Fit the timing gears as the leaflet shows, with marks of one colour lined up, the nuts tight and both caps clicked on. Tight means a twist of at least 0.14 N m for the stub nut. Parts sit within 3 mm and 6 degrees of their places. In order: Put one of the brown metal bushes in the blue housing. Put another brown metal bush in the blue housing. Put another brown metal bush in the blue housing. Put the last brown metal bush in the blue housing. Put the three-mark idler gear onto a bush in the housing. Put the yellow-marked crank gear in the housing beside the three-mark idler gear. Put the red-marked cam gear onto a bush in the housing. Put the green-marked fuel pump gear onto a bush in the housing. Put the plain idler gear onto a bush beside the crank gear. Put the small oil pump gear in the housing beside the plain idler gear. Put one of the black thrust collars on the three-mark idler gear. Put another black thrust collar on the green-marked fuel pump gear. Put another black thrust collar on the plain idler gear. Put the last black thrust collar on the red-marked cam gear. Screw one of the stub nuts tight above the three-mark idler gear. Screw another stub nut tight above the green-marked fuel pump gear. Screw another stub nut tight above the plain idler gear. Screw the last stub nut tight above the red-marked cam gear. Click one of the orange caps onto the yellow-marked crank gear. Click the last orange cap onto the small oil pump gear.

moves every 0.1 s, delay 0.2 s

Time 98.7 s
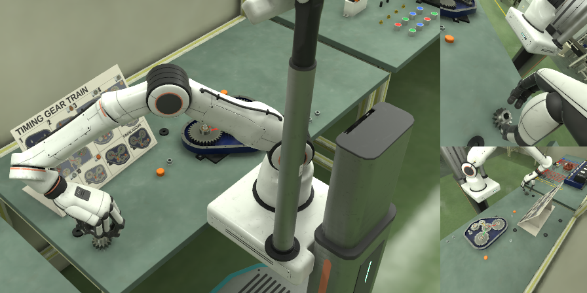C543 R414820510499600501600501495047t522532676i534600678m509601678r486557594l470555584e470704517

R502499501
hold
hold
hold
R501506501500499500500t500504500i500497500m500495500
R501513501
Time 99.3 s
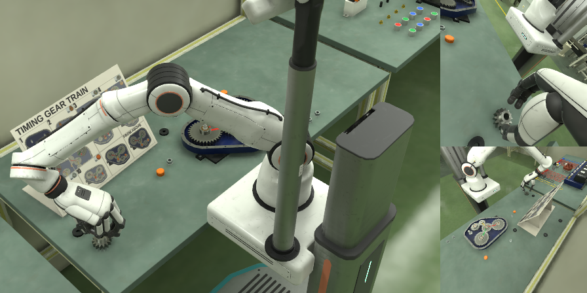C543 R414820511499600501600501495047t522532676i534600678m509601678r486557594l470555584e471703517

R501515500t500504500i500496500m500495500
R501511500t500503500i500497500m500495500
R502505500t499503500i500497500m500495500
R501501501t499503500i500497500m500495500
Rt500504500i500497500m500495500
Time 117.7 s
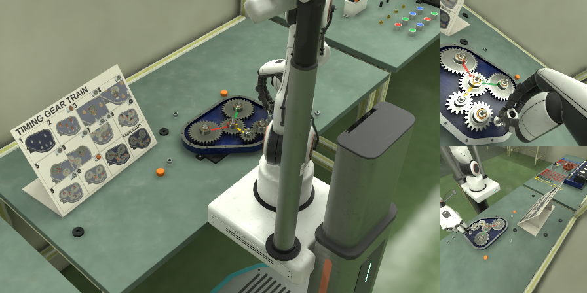C543 R544806640500600500433500574019t521546676i534585678m508587678r486562580l469560572e551667550

R500507499501497504500
R501509499
R500509499
R500506499
R499504499
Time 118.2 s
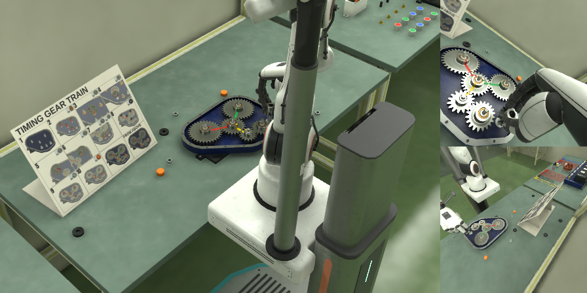C543 R543809640496600501430497572019t521546676i534584678m508588678r486562580l469560572e553669555

R499504499
R500506500
R500506500
R500506499
R500506499
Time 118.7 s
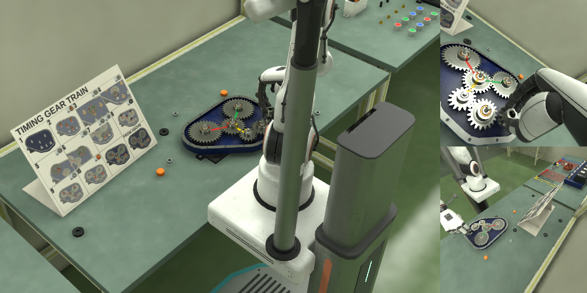C543 R544814640496600500430497572019t521546676i534584678m508587678r486562580l469560572e554670558

R500506500
R500507500
R500506499
R500505499
hold
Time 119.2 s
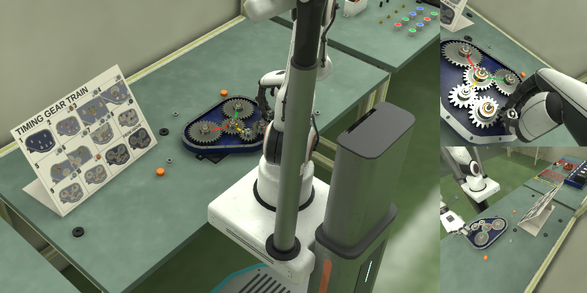C543 R543817640496600500430497572019t521546676i534584678m508587678r486562580l469560572e555671561

R500500500
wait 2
R500501499t500523493i498489497m500486494
Rt500505499i500497500m500497499
R500500499t500499500i500501500m500501500
Rt500499500i500501500m500501500
Rt500499499i499502499m500501499
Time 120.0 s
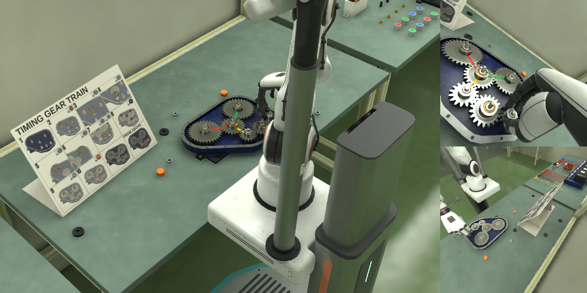C543 R543819640496600501430497572020t521545676i534585679m509588678r486562580l469560572e555672562

Rt500498500i500502500m500502500
Rt500494500i500509500m500507500r500499502l500499502
Rt500492500i500512499m500510500r500497508l501497507
Rt500494500i499508499m500506500r500498505l500498505
Ri500503500m500501500r500496506l501497505
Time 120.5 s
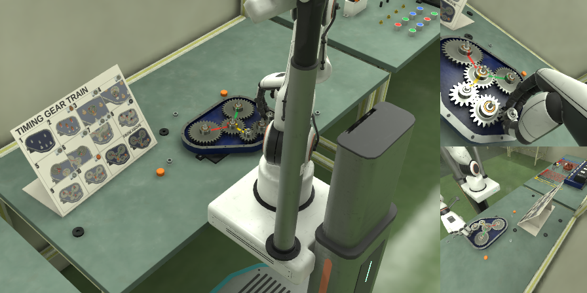C543 R544819640496600501430497572028t521541676i534590678m508592678r486561580l469559573e555672562

Rr500497505l501498504
Rl501498504
R500497500i500499500r500500503
R500492500r500500502l501500502
R497483500500498500500r500501502l501501502
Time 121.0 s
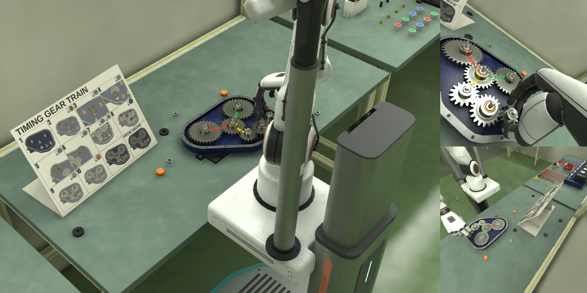C543 R544819640496600500430497572041t521535676i534598678m508597678r486556591l470555582e555672562

R487469501499491498500r500501502
R474461503499485497500
R459465506499482496500l500500501
R448478508499481495500
R443491509500480496500
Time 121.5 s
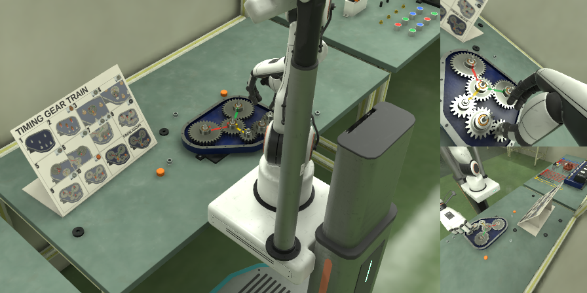C543 R536805641499600500420499560041t521535676i534597678m508597678r486557593l470556584e551668555

R448502507500481497500
R465511504500486498500
R483516501501491500500
R494513500501494501500
R498508500501497501500
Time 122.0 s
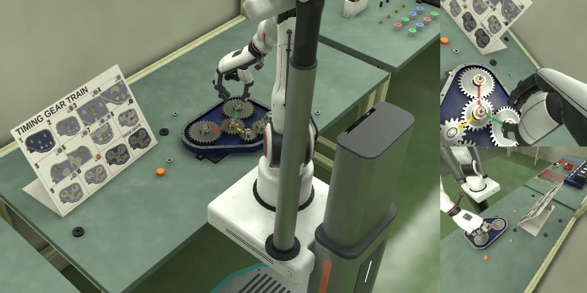C543 R512805645508600500406507532041t521535676i534597678m508597678r486557593l470555585e543670559

hold
hold
R500499499
hold
Rt502501501i500502500
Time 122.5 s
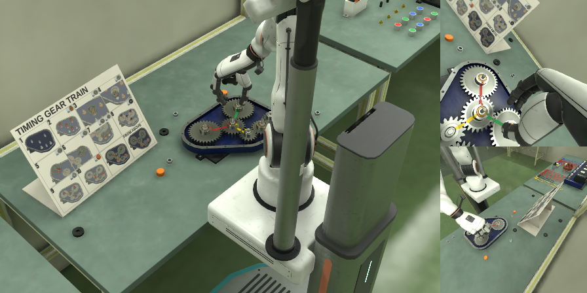C543 R511808645507600502404506528041t521535676i534597678m508597678r486557593l470555585e543672563

Rt529514499i501516502m501511504r500500503
Rt561541485i503559493m501538507r498504534l501497510
Rt569567462i504590471m499578495r493551574l492518548
Rt541581443i502581461m497594473r486625555l478570561
Rt494575442i500540474m497568470r491635510l471609529
Rt484544465i500512489m498532479r496588475l479591492
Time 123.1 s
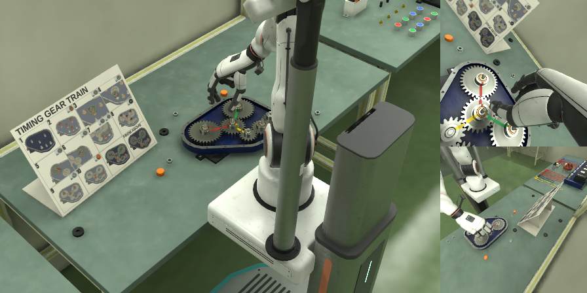C543 R511808645507600502404506528054t583573662i537656671m509640684r484563636l472554603e543672563

Rt492516485i501506494m499514487r502526483l490538484
Rt496501501i501498502m500488509r501506495l497512490
Rt493488516i503483515m500413526r503453524l501485509
Rt481478524i502463527m501355487r507380509l516428514
Rt470471522i503470521m502374426r510361449l527391475
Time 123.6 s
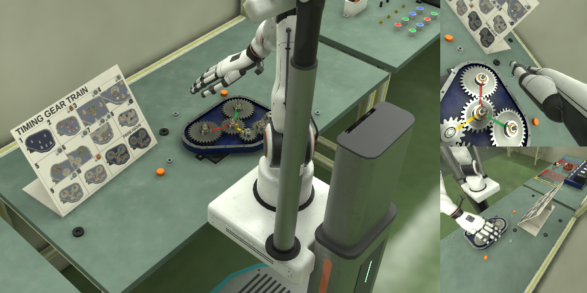C543 R511808645507600502404506528040t585644606i538701641m506711651r476698647l440662632e543672563

Rt471479512i501481511r508413413l523415438
Rt482492501i500488506r503477433l515467437
Rt494496500m500499490
Rt499497501m500501492r500501495l501501490
Rr500501498 B500502500
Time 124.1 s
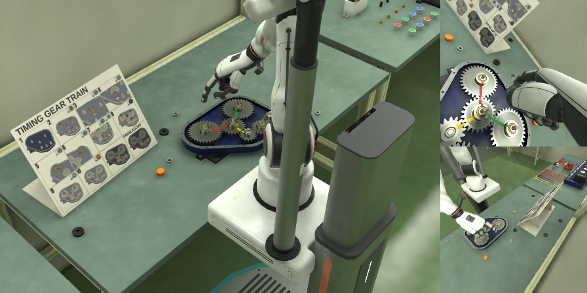C543 R511808645507600502404506528000t547614634i541662670m508556598r486552589l468552587e543672563

Rt500498501 B501511500
B501526500
B502541500
B503550501
B503554501
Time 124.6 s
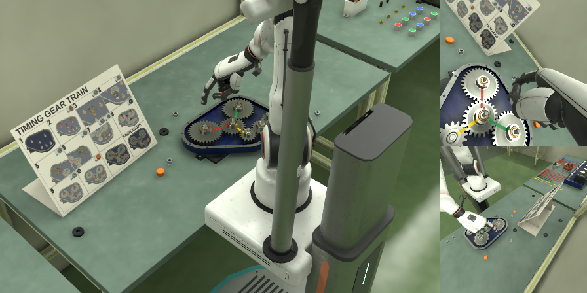C543 R507808642506600501404506528000t546611634i541656672m508557591r486554583l469553577e539672560

B503551500
B502544500
B501531500
B501515500
hold
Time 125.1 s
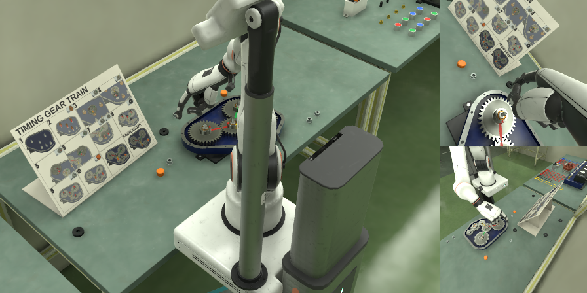C543 R487808622507600502404506528000t546611634i541656672m508557591r486554583l469553577e519672540

hold
hold
hold
R493494506500497499500
R484488516501494499500
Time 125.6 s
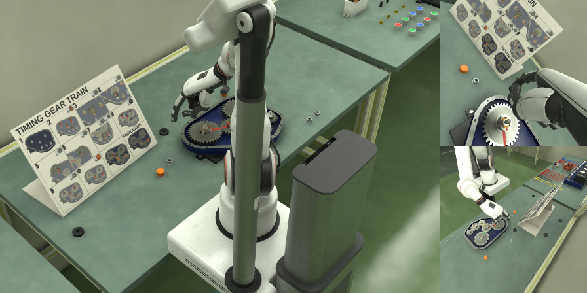C543 R485808620507600502404506528000t546611634i541656672m508557591r486554583l469553577e517672538

R472488529501492498500
R463490538501489498500
R458492542501487498500
R456493543502487498500
R454495540502488498500
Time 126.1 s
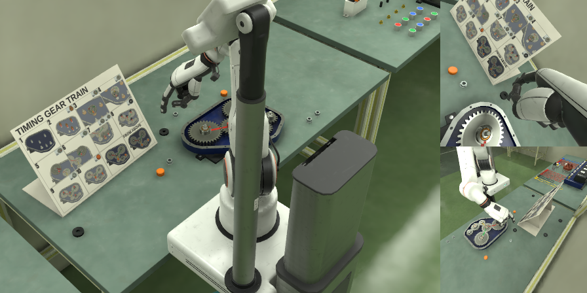C543 R473803631509599504402509516000t546611634i541656672m508557591r486554583l469553577e512676545

R452496537502488498500
R449496533503487499500
R447497530503487499500
R449498524503489499500
R451500519503490499500
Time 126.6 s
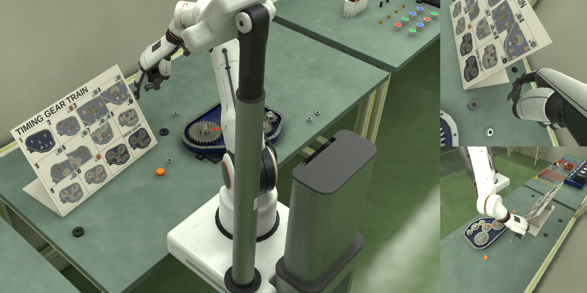C543 R450801652513599507401514494000t546611634i541656672m508557591r486554583l469553577e499693564

R453504513503490500500
R455509508503490500500
R458517501504490500500
R459529492504489499500
R466534486503489499500
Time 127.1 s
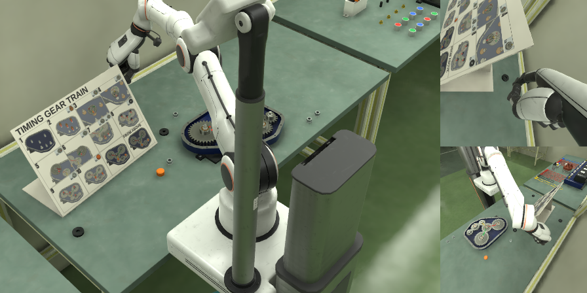C543 R420803663514598514406517472000t546611634i541656672m508557591r486554583l469553577e484717575

R477530485502491500500
R489520488502494501500
R496511492501497501500
R499505495501498501500
R500501498
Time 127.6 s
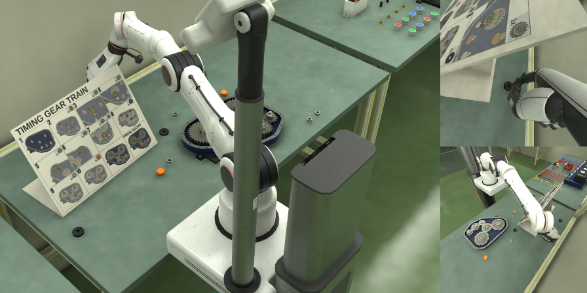C543 R405817658513597520412521458000t546611634i541656672m508557591r486554583l469553577e474730575

hold
hold
hold
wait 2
R502499499
hold
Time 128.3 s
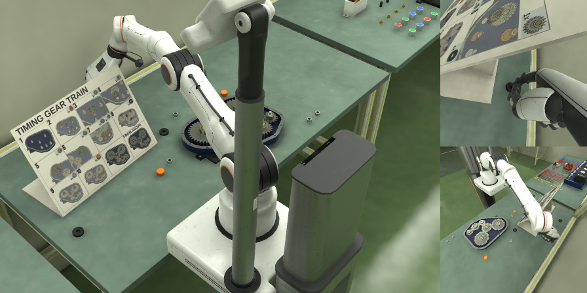C543 R404820657512597521413521455000t546611634i541656672m508557591r486554583l469553577e474729575

hold
hold
R499504499
R499508498499500500500
R499509498
R500507499
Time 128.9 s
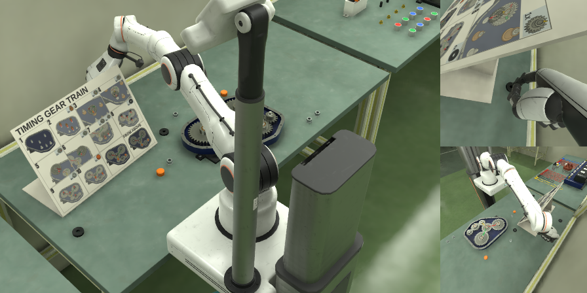C543 R404820657512597521413521455000t546611634i541656672m508557591r486554583l469553577e474729575

R501505499
R501504499
hold
hold
R502501501502501499500
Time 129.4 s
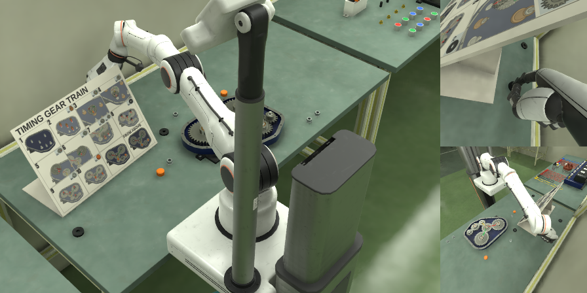C543 R404824656512597520413520455000t546611634i541656672m508557591r486554583l469553577e474732576

R504501503503501497500i500499500
R507500506504501496500
R510499509505501495500
R514497511506502494500i499495502
R516496512506502493500
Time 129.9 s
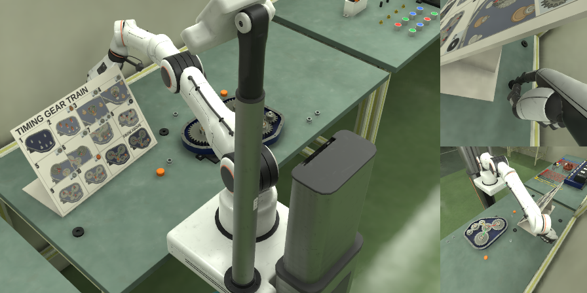C543 R405824658514596522413522457000t546611634i542659671m508557591r486554583l469553577e474731575

R518496514506501493500
R519496514506501493500i500495502
R521497514506501493500i500495502
R521498512506501494500i500495502
R521498512505501495500i500495502
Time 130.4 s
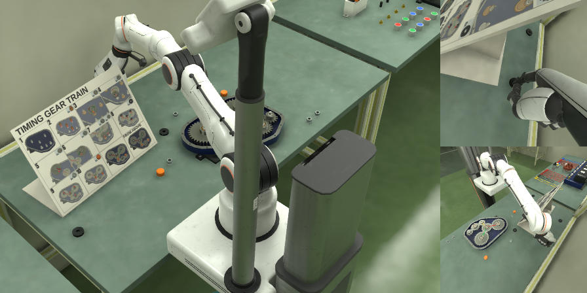C543 R413821665523593530414534461000t546611634i541658672m508557591r486554583l469553577e475728575

R521499511505500495500i500495502
R522499511504500496500
R524500510503500497500
R525501511503500497500
R525501509503499498500i501498501
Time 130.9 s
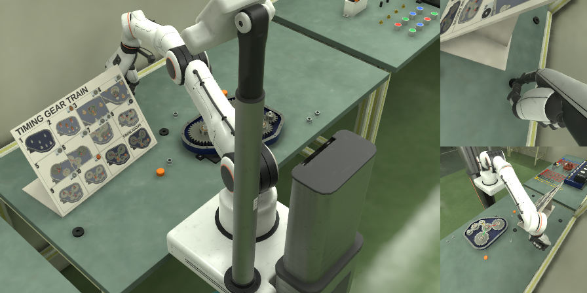C543 R424819672528589537416542465000t546611634i540655673m508557591r486554583l469553577e478724576

R522501508
R519502506i501499500
R513502504501499499500i501499500
R510501502
R506499501i502499500
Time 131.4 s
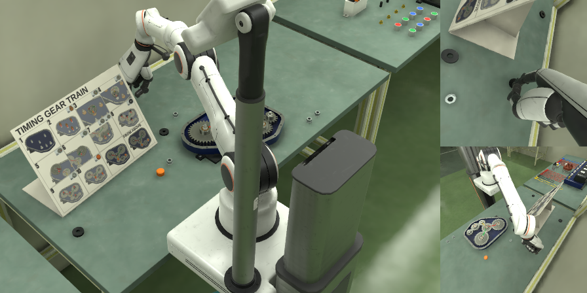C543 R435819677528587539417543465000t546611634i540655673m508557591r486554583l469553577e484721577

R502495500
R501488499
R500483498i500501500
R500488498i499502500
hold
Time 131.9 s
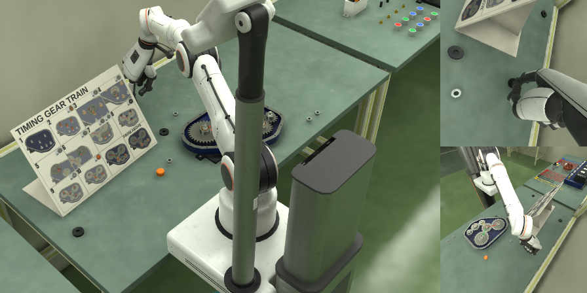C543 R437817679528587540417543465000t546611634i542654673m508557591r486554583l469553577e485720577

hold
hold
R493495498500501499500
R483492496500501498500
R473489491500502497500
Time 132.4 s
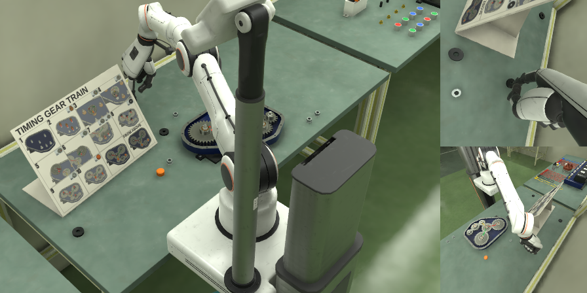C543 R437814678529587540417544465000t546611634i541656673m508557591r486554583l469553577e485719576

R467488486501504496500
R461487481502507495500
R460488476502510495500
R461489472501512496500
R464490470501513497500
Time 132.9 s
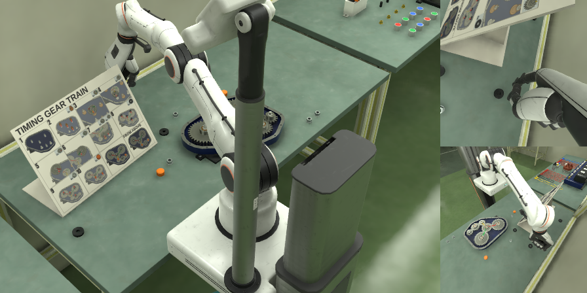C543 R425809674535585539418548469000t546611634i541656673m508557591r486554583l469553577e476723573

R467493468501515498500
R470495467500516498500
R472496466500516499500
R473498465500516500500
R474499465500516500500
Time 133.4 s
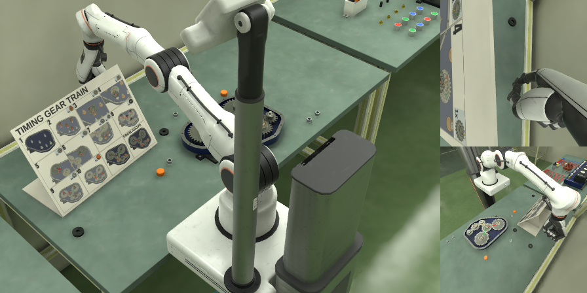C543 R404804656551582527416554494000t546611634i541656673m508557591r486554583l469553577e464724566

R475501464500516500500
R475503463500517501500
R476502464500517501500
R476504464500516502500
R476505465501515502500
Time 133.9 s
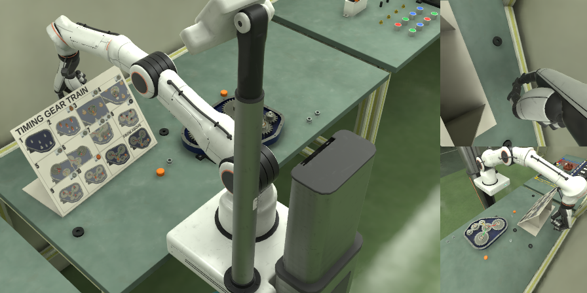C543 R389805635556582510418554521000t546611634i541656673m508557591r486554583l469553577e457721557

R476505464501515502500
R476506464501515502500
R475508465501514502500
R475509466501513503500
R477509469502511503500
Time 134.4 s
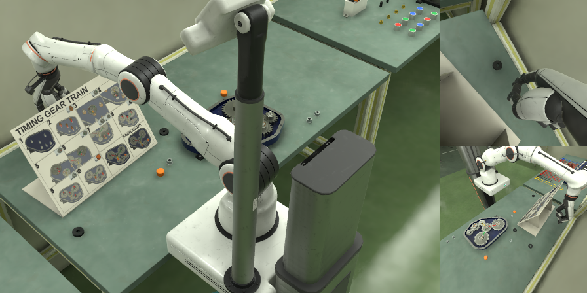C543 R375808615554584494427551545000t546611634i541656673m508557591r486554583l469553577e450720549

R481507474502509502500
R486506481501507502500
R491503488501504501500
R497501494
hold
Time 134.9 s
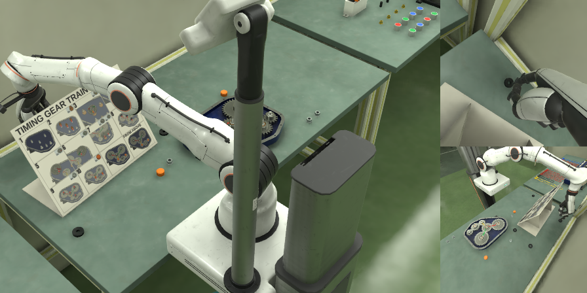C543 R362813599549586486435546561000t546611634i541656673m508557591r486554583l469553577e445722542

hold
hold
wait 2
R502499501
hold
hold
